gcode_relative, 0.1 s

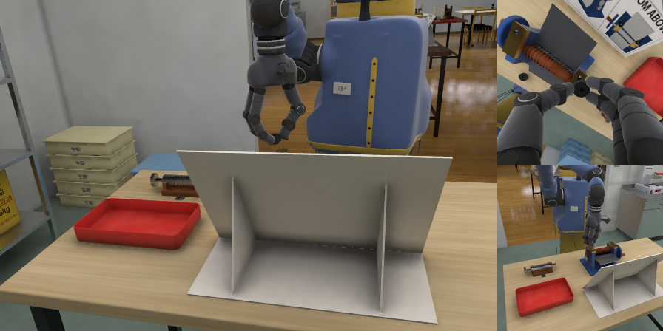R 768 -47 203, 1 1 -100, 72 -70 0, 19, tips 0 -22 176, 15 19 177, -15 21 177. Camera 1589 312 492, -82 -43 -38, -44 89 -7

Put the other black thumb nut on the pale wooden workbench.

G91 G1 X-1.0 Y-12.1 Z0.4 A0.0 B0.0 C-11.5 S4.2
